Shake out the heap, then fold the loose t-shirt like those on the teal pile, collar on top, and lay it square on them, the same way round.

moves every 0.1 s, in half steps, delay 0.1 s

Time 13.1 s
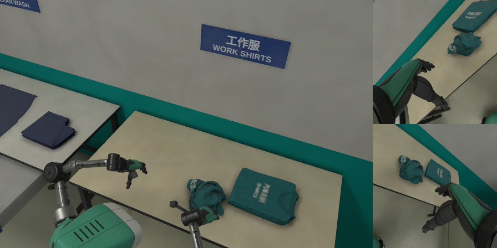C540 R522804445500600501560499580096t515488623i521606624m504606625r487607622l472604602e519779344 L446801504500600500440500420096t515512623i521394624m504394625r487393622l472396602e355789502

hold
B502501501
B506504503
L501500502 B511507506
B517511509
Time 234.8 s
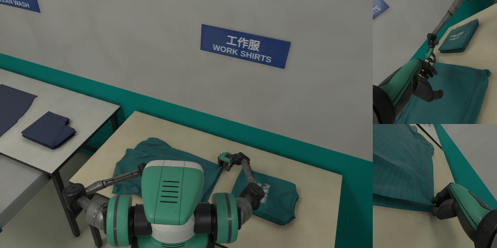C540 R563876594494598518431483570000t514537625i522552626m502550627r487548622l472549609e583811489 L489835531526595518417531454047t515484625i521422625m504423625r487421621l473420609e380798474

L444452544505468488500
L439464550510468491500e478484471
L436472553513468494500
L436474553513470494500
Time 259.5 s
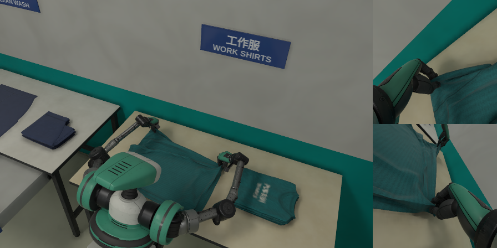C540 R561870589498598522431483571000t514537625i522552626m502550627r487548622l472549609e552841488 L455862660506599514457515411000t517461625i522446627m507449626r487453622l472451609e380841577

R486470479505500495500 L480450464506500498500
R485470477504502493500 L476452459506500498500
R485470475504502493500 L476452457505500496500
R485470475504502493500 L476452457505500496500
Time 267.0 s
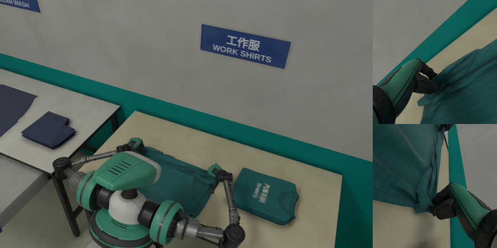C540 R552873571531585543428491568000t514537625i522552626m502550627r487548622l472549609e559840452 L434870626519589541462545420000t517461625i522446627m507449626r487453622l472451609e335839555

R517474533491498513500 L533456559487500506500
R517474533491498511500 L533454559487500506500
R515474531491498511500 L530454558489500505500
R515476531491500513500 L530456556489500505500
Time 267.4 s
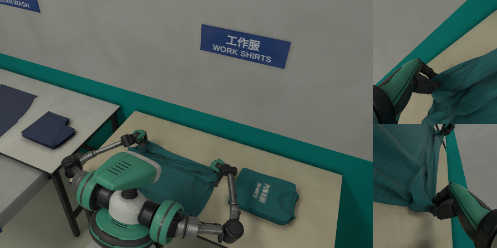C540 R555868576523589538428489568000t514537625i522552626m502550627r487548622l472549609e558842462 L440863637516593533460536416000t517461625i522446627m507449626r487453622l472451609e347843563

R517488531491500513500 L531478552489500505500
R519502530491500513500e492496548 L530500550489500507500
R516510529491502513500 L528514550489498507500
R516510529493502512500 L528514548491498505500
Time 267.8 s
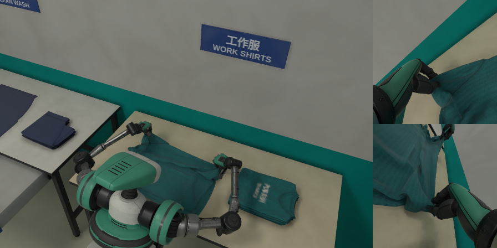C540 R558866583514594532429487569000t514537625i522552626m502550627r487548622l472549609e557842473 L447858648512596524458527413000t517461625i522446627m507449626r487453622l472451609e361843572

R516510529492502510500 L528512548491500505500e560488521
R516512529491502511500 L527514546491500505500e561484519
R515514525494500508500 L524522543493500504500e556490514
R512516520496498507500 L520532536495500504500e548496508
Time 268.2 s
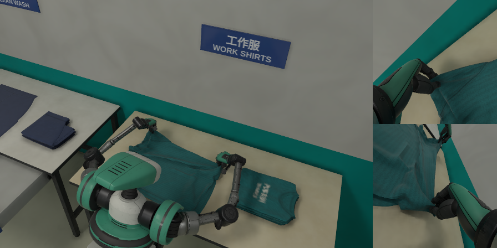C540 R561869589505596526431485571000t514537625i522552626m502550627r487548622l472549609e554841483 L453862658508598516457518411000t517461625i522446627m507449626r487453622l472451609e375841576

R511518516497500505500 L516536535497498503500
R511518518497500505500 L516532535496498501500
R511520518497500505500 L516536535496500501500
R509518516497500503500 L517534533496500501500
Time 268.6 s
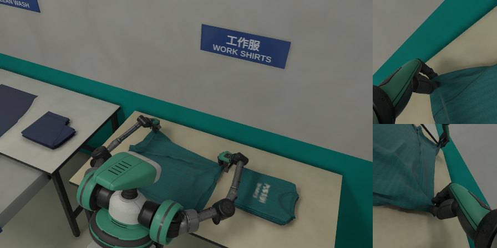C540 R564873592500597523431483570000t514537625i522552626m502550627r487548622l472549609e551841491 L457869665505599511457512410000t517461625i522446627m507449626r487453622l472451609e386840578

R505512509498500501500 L510520520
R503502503 L504506505
hold
R499496498500500500500
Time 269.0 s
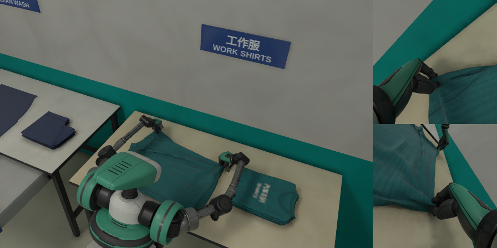C540 R565876595498598522431483571000t514537625i522552626m502550627r487548622l472549609e548840495 L460874670505599509457510410000t517461625i522446627m507449626r487453622l472451609e394839578

hold
hold
R500500500
hold
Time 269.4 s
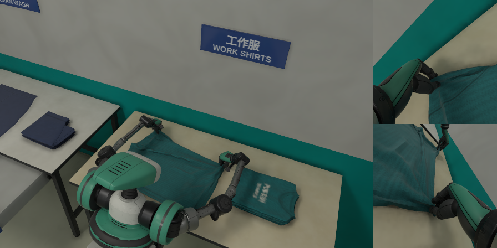C540 R565875595498598522431483571000t514537625i522552626m502550627r487548622l472549609e548840495 L460874670505599509457511410000t517461625i522446627m507449626r487453622l472451609e393839578

R499496498 L497496497
R496488493503498497500 L493484489502500499500
R494480487505498495500 L490472480506500498500
R493476483506498492500 L489466474506500498500
R491476482506498492500 L487466475506500498500
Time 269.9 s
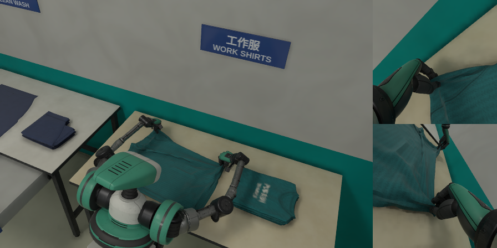C540 R564873594500597524430483570000t514537625i522552626m502550627r487548622l472549609e550841493 L458871668505599512457513411000t517461625i522446627m507449626r487453622l472451609e389840578

R491476484504498493500 L489466476505500496500
R493476483504498493500 L486468473505500496500
R490478478508498492500 L482466464507500496500
R486480471509496489500 L475464453511500495500
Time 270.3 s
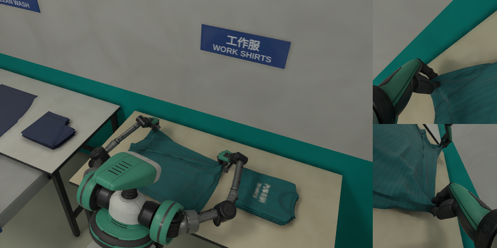C540 R563868590506596527428485568000t514537625i522552626m502550627r487548622l472549609e553841486 L456864662508598516458518411000t517461625i522446627m507449626r487453622l472451609e380841577

R485478469509496487500 L474464449512500492500e429502484
R483480469509496487500 L472464450512500492500
R484480471509496489500e514492453 L474464449513502494500
R486484471509494489500 L474468449513502494500
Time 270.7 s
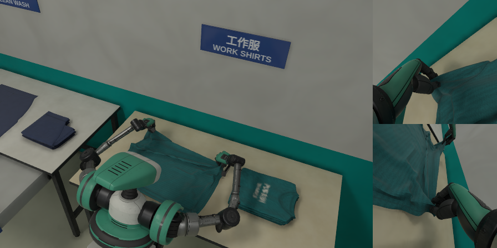C540 R560864585514593534425487565000t514537625i522552626m502550627r487548622l472549609e556842476 L450856653512596526459528413000t517461625i522446627m507449626r487453622l472451609e366842574

R486492471509494489500 L474488451513500494500
R486506471508494490500 L475512453511500493500
R486512473508496492500 L475522453509500495500
R487512475508496492500 L475522453509500495500
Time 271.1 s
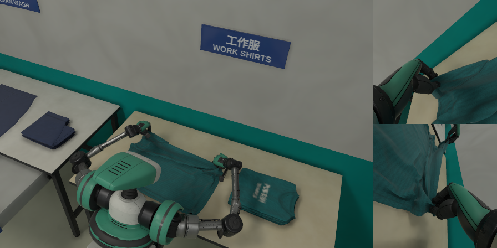C540 R557862579520589541422489562000t514537625i522552626m502550627r487548622l472549609e558841467 L445853643516592535460539417000t517461625i522446627m507449626r487453622l472451609e354842568

R486512473508494490500 L475522453511500495500
R486512473508494490500 L477524454511500495500
R486518473506496492500 L478532456509502495500
R487524475507496494500 L478538458507502496500
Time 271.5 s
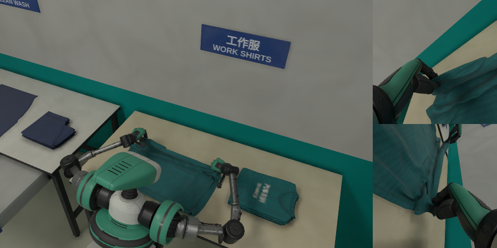C540 R554865574525585547419491558000t514537625i522552626m502550627r487548622l472549609e559840458 L440858633520588542462547420000t517460625i522446627m507449626r487453622l472451609e343842561

R487526475507498494500 L481542460507500496500
R487524475507498494500 L481542462507500496500
R487524477507498494500 L479542462507500496500
R490524478507498494500 L480538466507500496500
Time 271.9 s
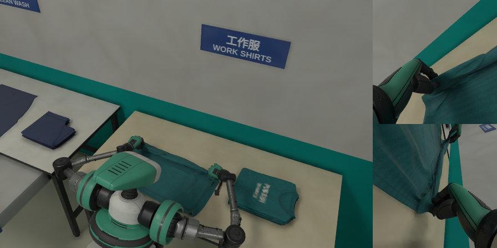C540 R552870568528581552418493556000t515537625i522552626m502550627r487548622l472549609e559839449 L436866625523585547463553423000t517460625i522446627m507449626r487453622l472451609e335839554

R494514485503498497500 L490524478
L498508492502500499500
L500500500
hold
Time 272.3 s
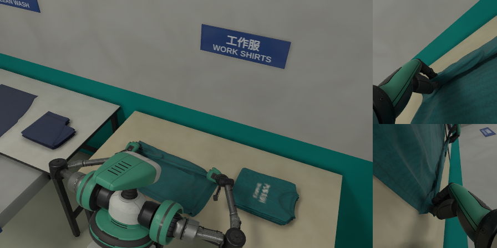C540 R550873565530578554417493555000t515537625i522552626m502550627r487548622l472549609e559837445 L433871620525583551465556425000t517460625i522446627m507449626r487453622l472451609e331837550

R500500500
hold
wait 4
R500502500t506540479i497477489m503487493r500501500l500502500 L499502498t504461478i497526488m498511494r500498500l500498500
Rt503520491i499495497m502501497r499511501l498510501 L497506497t501481490i498509495m497499497r499488501l498492501
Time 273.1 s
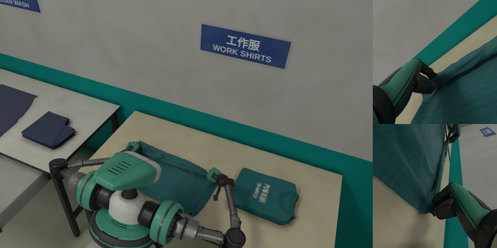C540 R550873566529579554417493555000t515537625i522552626m502550627r487548622l472549609e559837445 L433871620524583551465556425000t517460625i522446627m507449626r487453622l472451609e331837550

R500504500t501493499i499514499m501513498r499521501l498522501 L496508495t499509499i499489499m498483500r498478501l497478501
R500504500t500480500i499521499m501522499r500523501l500522500 L496506495t499521500i500481499m499479500r499477500l500477500
Rt500477501i499520499m501519499r501513499 L498502494t499526501i500480498m500482500r501485499
R499498498t500485501i500513500m500513500r501509498l501509499 L498498494t499517501i500487499m500489500r502491499l501492499
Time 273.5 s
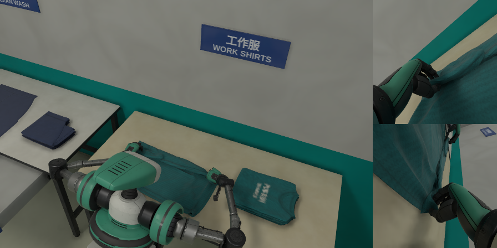C540 R550874566529579554417493555026t515526624i521568625m504567625r487569623l471571610e559838445 L432873619524583551465556425026t516472624i521432626m504431625r486430622l471429610e331837550

Rt500496500i500504500m500505500l501505499 L498498494t500505500i500496500m500495500l501495499
R500496500 L496498495m500498500
Rt500501500 L496498495
R500494500l500501500 L496494495t500499500i500501500
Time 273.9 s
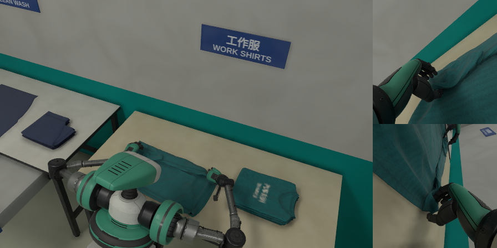C540 R550874566529579554417493555042t515518624i521575625m504575625r487575621l472577609e559837445 L432873618524583551464556425043t515482624i521424625m504424625r487424621l472423609e330836549

R498478494497506503500 L495480489497500503500
R495460491495512504500 L491464484493500504500
R493450491493514504500 L490454480491500505500
R493450489491514507500 L490452480491500505500
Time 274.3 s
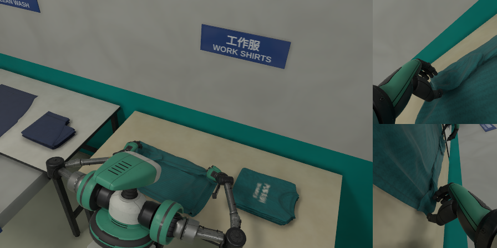C540 R550868564531581551420493560042t515518625i521575625m504575625r487575621l472578609e559836445 L431868616523585548463553423042t515481624i521425625m504424625r487424621l472422609e329833548

R488444485492518515500 L484444488489500505500
R482434478493522521500 L478436494487500506500
R479430475494524524500 L474430495487500506500
R477430475493524527500 L474428495487500506500
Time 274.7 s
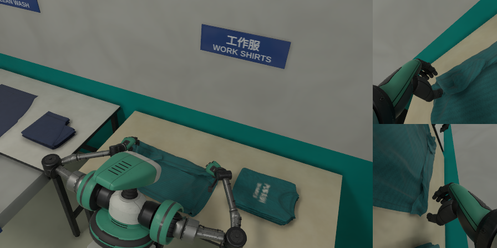C540 R547856561528586542430488571042t515518625i521575625m504575625r487575621l472578609e559833444 L427856613519589541461545420042t515481624i521425625m504424625r487424621l472422609e327825546

R479430475493524527500 L474428497485500506500
R479430477492524525500 L476430496485500506500
R479432477492524525500 L476430496485500506500
R479432477492526525500 L476430496485500506500
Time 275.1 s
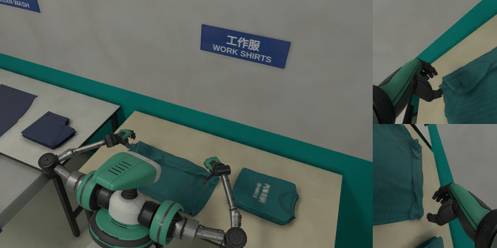C540 R542841555517593534447480583042t515518625i521575625m504575625r487575621l472578609e559829442 L421841612515594532460535415042t515481624i521425625m504424625r487424621l472422609e325821544

R479430475492526525500 L476430496485500506500
R479436477494522522500e502486506 L478436496487500506500
R488460485496514516500 L484460496493500504500
R496484495
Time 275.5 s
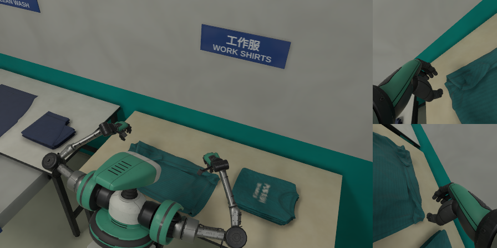C540 R537828550506596528466476591042t515518625i521575625m504575625r487575621l472578609e559826443 L416827611511597522458525413042t515481624i521425625m504424625r487424621l472422609e329824549

R500498500
hold
hold
hold
B496500500
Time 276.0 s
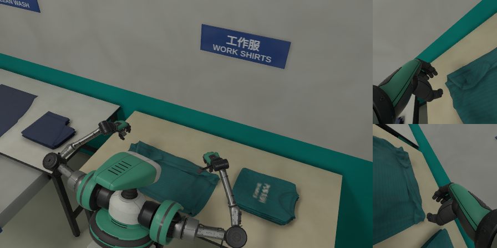C540 R537827550505596527468476591042t515518625i521575625m504575625r487575621l472578609e559826443 L416827610511597522458525413042t515481624i521425625m504424625r487424621l472422609e329824550

B485501500
B469501500
L495492491500500500500 B456502499
B447502499
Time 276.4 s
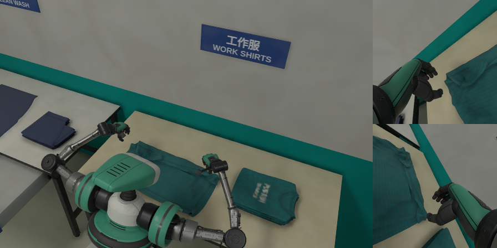C540 R534828546505596526468477592042t515518625i521575625m504575625r487575621l472578609e556826438 L414828606510597521458524412042t515481624i521425625m504424625r487424621l472422609e326825544

B445502500
B449502500
B459502500
B473501500
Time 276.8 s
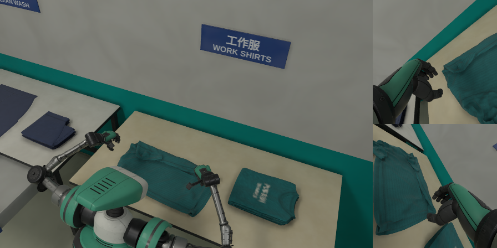C540 R523827524505596527468476591042t515518625i521575625m504575625r487575621l472578609e546826418 L402826585511597522458524413042t515481624i521425625m504424625r487424621l472422609e316825525

B488500500
hold
hold
hold
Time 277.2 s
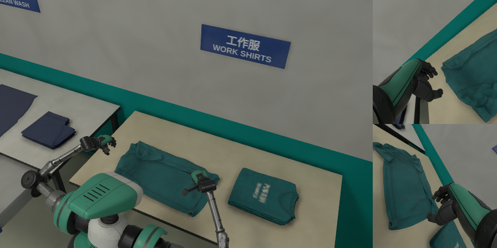C540 R520827518505596527468476591042t515518625i521575625m504575625r487575621l472578609e543826411 L399827579510597522458524413042t515481624i521425625m504424625r487424621l472422609e313825519

hold
hold
hold
L501502502
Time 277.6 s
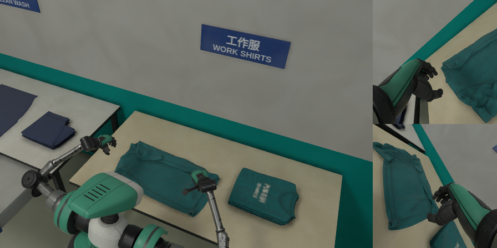C540 R520827518505596527468476591042t515518625i521575625m504575625r487575621l472578609e543826412 L399827579511597522458524413042t515481624i521425625m504424625r487424621l472422609e313825519

hold
hold
R498502499500502500500t500501500l500499500 L501502498t500501500i500499500r500499500l500499500
R493520498497514503500t500506500i500495500m500495500r500495500l500494500 L506520490497504503500
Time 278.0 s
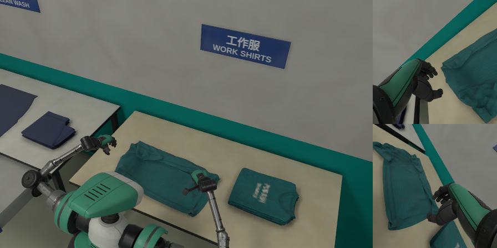C540 R520827518505596527468476592042t515518625i521575625m504575625r487575621l472578609e543826412 L399827579510597522458524412042t515481624i521425625m504424625r487424621l472422609e313825519

R488542495491526505500 L511542480493510504500
R483552492489530507500t500505500i500495500m500495500r500495500 L513550473491512505500
R483550492489532507500t500504499m500499500 L513552473489512507500
R483550492489532505500t501514497i500493499m500497499 L513552473491512507500
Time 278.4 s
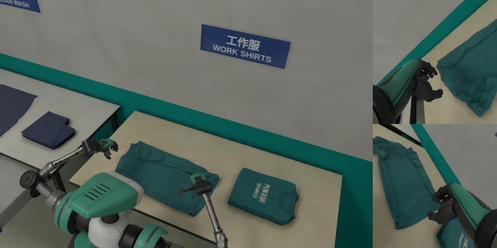C540 R518834517506597522483480596032t515524625i521570625m504570625r487571621l472572609e542826410 L401834576509598517453519414043t515482624i521424625m504424625r487423621l472422609e311824517

R484552494487532506500t500503500i500498500m500499500 L514552475491512505500
R484552494488532508500t499496501i500501500 L514552475489512505500
R484552494489532507500 L516550475489512507500
R484550494489532505500 L515552473491512507500
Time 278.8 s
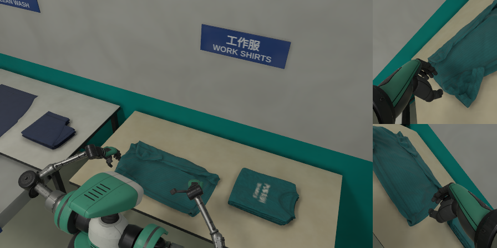C540 R514845516505599512507488599024t515529624i521567625m504569625r487569621l472572609e543828412 L404845570505599509444511418043t515482624i521424625m504424625r487423621l472422609e311824516

R484550494489532505500t500499500 L513552473491512505500
R484550494489532505500 L514552475491512505500
R486548494489530505500 L514548475491510505500
R491530496493518504500 L508530485495506504500
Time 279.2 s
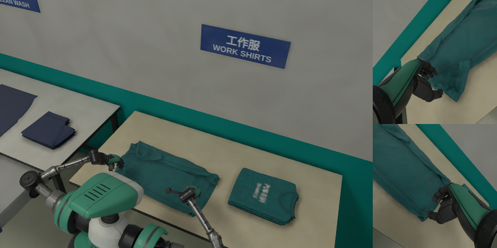C540 R511856514502600503531496595029t515525624i521569625m504569625r487569621l472572609e543832417 L407857564502600503437503422043t515482624i521424625m504424625r487423621l472422609e311826517

L503510495
R499500498
R499500498500500500500
hold
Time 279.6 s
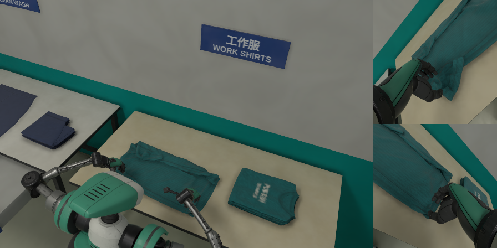C540 R510860514500600500538500592029t515525624i521569625m504569625r487569621l472572609e543834419 L408861562500600500435500424043t515482624i521424625m504424625r487423621l472422609e312827518

R500502500 L499504498
R502522499 L499524490500498500500
R502546499502500499500 L500546484500494500500
R502558499 L499556480500492500500
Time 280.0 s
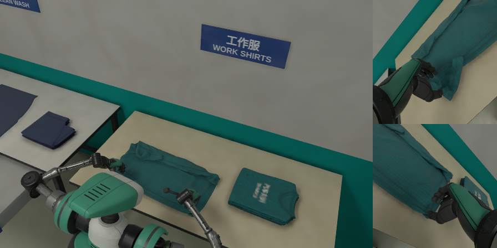C540 R510862514500600500538500592029t515525624i521569625m504569625r487569621l472572609e543834419 L408863561500600500435500424043t515482624i521424625m504424625r487423621l472422609e311827517

R504556499502500499500 L497554480500494500500
R502540499 L497540488
R499526498 L499526496
R499518498 L499518498
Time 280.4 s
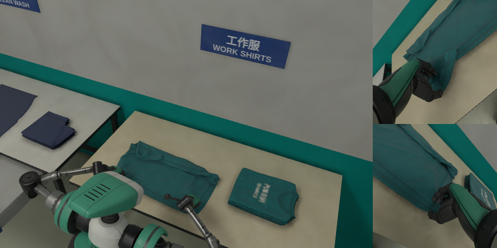C540 R510874514500600501538499592029t515525624i521569625m504569625r487569621l472572609e542836416 L408873558500600500439500421043t515482624i521424625m504424625r487423621l472422609e310825515

R499518498 L500516500
R500518500 L500514500
R500518500 L500514500
hold
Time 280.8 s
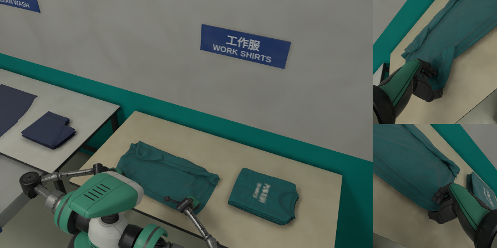C540 R510878513501600501538499592029t515525624i521569625m504569625r487569621l472572609e542837415 L408877558500600500439500421043t515482624i521424625m504424625r487423621l472422609e310826515

hold
R500504500500500500500
Ri501500501 L500502500m500499501
hold
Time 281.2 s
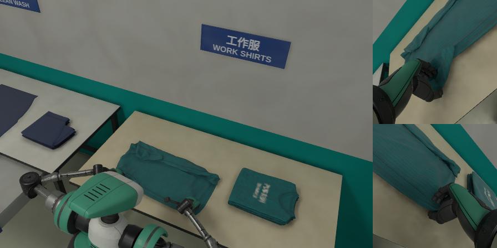C540 R510879514501600502538498592029t515525624i521569625m504568625r487569621l472572609e542837415 L408878558500600500439500421044t515482624i521424625m504424625r487423621l472422609e310826515

Rt500503500i500499501m500498501r500498500l500497500 Lt500497500i500503500m500502500r500503500l500504500
R500504500t500505500i500495500m500496500r500496500l500495500 Lt500495500i500505500m500505500r500505500l500506500
R501504502t500505500i500494500m500495500r500496500l500495500 Lm500505500l500506500
R501504504t500505500i500493500m500494500r500496500l500495500 Lt500496500i500505500m500505500r500505500l500505500
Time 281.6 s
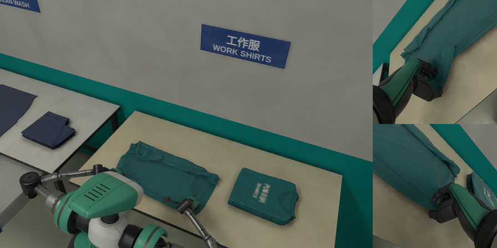C540 R511878514501600502538497592023t515528624i521566626m504566625r487567621l472568609e542837415 L408878558500600500439501421038t515479624i521426625m504427625r487427621l472426609e310826515

Rt500504500i500493499m500495500r500496500l500495500 Lt500496500i500505500m500505500r500505500l500505500
R501504502t500504500i500492499m500495500r500496500l500495500 Li500505500m500505500r500505500l500505500
R501504502t500504500i500493500m500494500r500496500l500495500 Lt500496500i500506500m500505500r500505500l500505500
R501504504t500504500m500495500r500495500l500495500 Lt500496500i500506500m500505500r500505500l500505500
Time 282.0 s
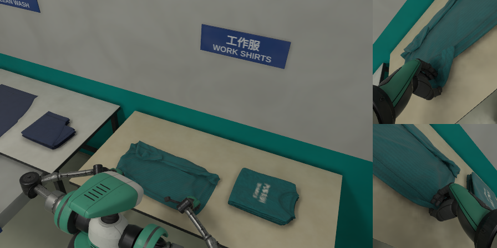C540 R511878515501600502538497592011t515533624i521559626m504560625r487562621l472562609e542837415 L408878558500600500439501421029t515475624i521430626m504433626r487433621l472432609e310826515

Rt500505500i500493500m500495500r500495500l501495500 Lt500496500i500506500m500506500r500505500l500505500
R501506502t500505500i500492499m500494500r500495500l501495500 Lt499496500i500507500m500506500r500505500l500505500
R501506502t500505500i500492499m500494500r500495500l500495500 Lt499496500i500507500m500506500r500505500l500505500
Rt500506500i500492498m500494500r500495500l500495500 Lt500495500i500508499m500506500r500505500l500505500
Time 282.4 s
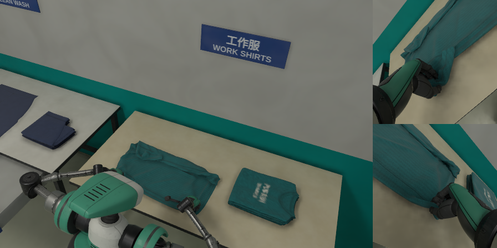C540 R511878515501600502538497592001t515537625i521553626m504553626r487556621l473556609e542838416 L408878558500600500439501421018t515470624i521437626m504440626r487439621l472439609e310826515

Rt500508499m500494499r500495500l500495500 Lt500495500i500508499m500506500r500505500l500505500
R499504498t501512496i499492497m500497498r500494500l500495500 Lt500495500i500508499m500506499r500505500l500505500
Rt504529487i498484493m501492495r500495500l500497500 Lt500495500m500506500r500505500l500505500
Rt506542477i496476488m501488493 Lt500494500i500506500m500506500r500505500l501505500
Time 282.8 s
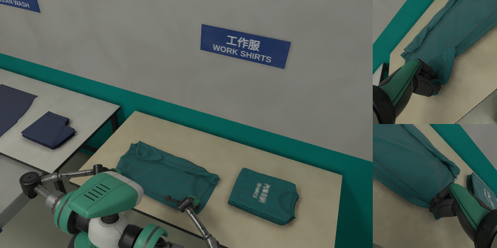C540 R511878516501600502538498592000t514538626i521551626m504551626r487549622l472550609e542838416 L408878558500600500439500421005t515466625i521444626m504447626r487445622l472445609e310826515

Rt508545473i498473486m501487493 Lt500493499i500506499m500506499r500505500l501505500
Lt500492499i500508498r500505500
Rt508543474 L500502500t500487496i499508497m501505497r500504500
Lt502471488i498516493m501509495
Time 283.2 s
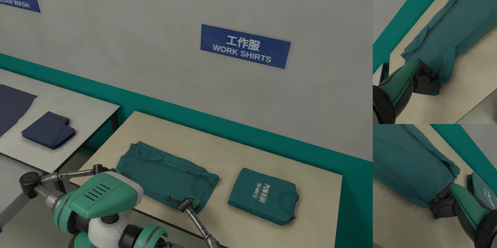C540 R512878515501600502538498592000t514541625i522550626m505551626r487547622l472549609e542838416 L408878558500600500439500421002t515465626i522447626m504449627r487451622l473451609e310826515

Lt505457477i497524488m501514492
Lt506455474i498527487m501515492
Lt506455474
hold
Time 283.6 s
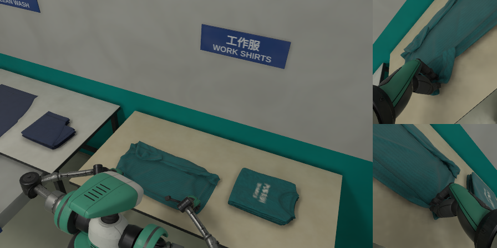C540 R512878515501600502538498592000t514541625i522550626m505551626r487547622l472549609e542838416 L408878558500600500439500421000t516463625i521447626m506449627r487453622l473451609e310826515

Lm500516491
Li497527486
R498498501 L501490502
R499490502e503492503 L501476502t506454473
R501482502 L503466503
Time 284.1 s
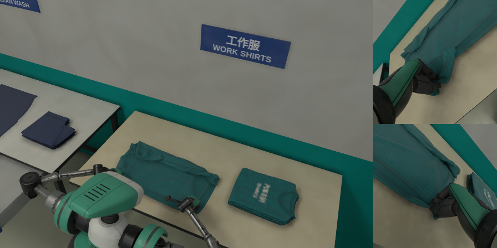C540 R511878515501600502538498592000t514541625i522550626m505551626r487547622l472549609e542838416 L408877558500600500439500421000t516463625i521448626m504449627r487453622l473451609e310826515

R502476501 L504462505
R504474507498502501500 L509456518498498501500
R509474516496504501500 L518448535499496502500
R513474523493504504500 L525444545497496503500e553556556
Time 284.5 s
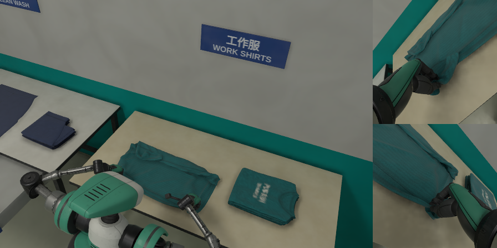C540 R512874516501600501539499592000t514541624i522550626m505551626r487547622l472549609e542837418 L409869560500600500439500421000t516463625i522447626m504449627r487453622l473451609e311828517

R515474525493504504500 L528442548497496503500e564546559
R515476523494504502500 L527448546497496503500e565534555
R514480521496504501500 L526460543497496503500
R512484522496504501500 L524468543497496503500
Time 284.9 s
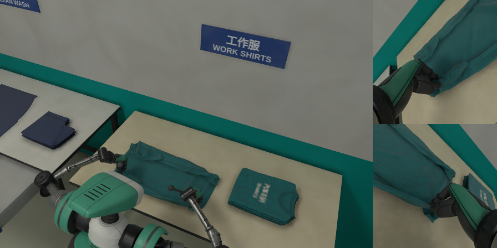C540 R515868521498600497542504591000t514541624i522550626m505551626r487547622l472549609e543838425 L414857570498600497442497419000t516463625i522447626m504449627r487453622l473451609e324838529

R513484523496504501500 L525468545497496503500
R513486523496502501500 L525468545497496503500
R515486523496502501500 L525470545497498503500
R515492523494504502500 L525486547497498503500
